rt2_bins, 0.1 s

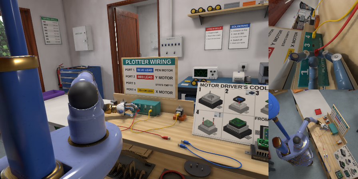R 627 106 52, 55 -83 -9, 27 28 -92, 13, tips 0 -4 141, 9 16 144, 18 -10 95. Base. Camera -372 -489 485, 83 51 -24, 51 -86 -6

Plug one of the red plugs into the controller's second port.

0 129 129 129 128 128 128 255 128 128 128 128 128 128 128 128 128 128 128 128
